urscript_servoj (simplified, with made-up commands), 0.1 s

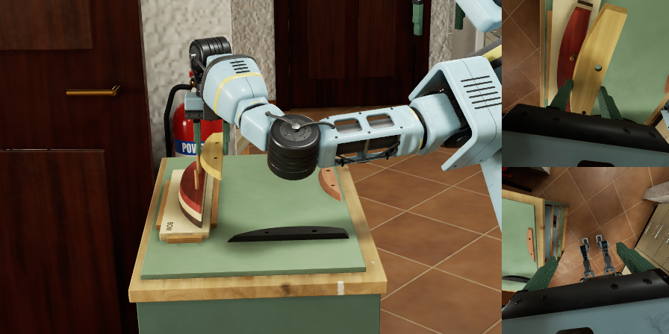R joints 148 4 -71 76 -66 115 -98, 431 22 333, 0 0 -100, 0 -100 0, 110. L joints 76 82 -18 85 80 -115 -29, 415 630 141, 2 3 -100, -43 -90 -3, 47. Torso joints 347. Base. Camera -1172 1282 737, 85 -40 -35, -44 -90 -3
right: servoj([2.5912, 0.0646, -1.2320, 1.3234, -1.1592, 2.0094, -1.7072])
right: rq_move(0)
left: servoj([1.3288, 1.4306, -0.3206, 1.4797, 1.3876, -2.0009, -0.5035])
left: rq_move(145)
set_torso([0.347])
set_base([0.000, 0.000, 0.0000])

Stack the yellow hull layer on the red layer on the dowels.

right: servoj([2.5910, 0.0642, -1.2324, 1.3224, -1.1595, 2.0094, -1.7079])
left: servoj([1.3565, 1.4101, -0.3307, 1.4502, 1.3356, -2.0050, -0.5371])
left: rq_move(165)
set_base([0.000, 0.000, -0.0002])
